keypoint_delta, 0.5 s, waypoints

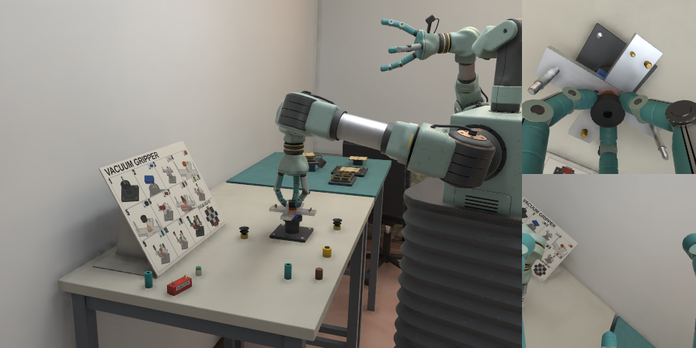R 388 -22 1557, -100 7 6, 5 -12 99, 142, tips 0 -82 147, 71 41 147, -71 41 147. L 99 433 1419, 0 100 0, 70 0 -72, 25, tips 0 20 146, 20 -10 146, -17 -11 146. Base. Camera 538, 0 24 97, 100 -1 0

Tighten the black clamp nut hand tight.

R500500500500500500500500500 L500500500501501491498501507t500504500i502499500m497498501 B500500500
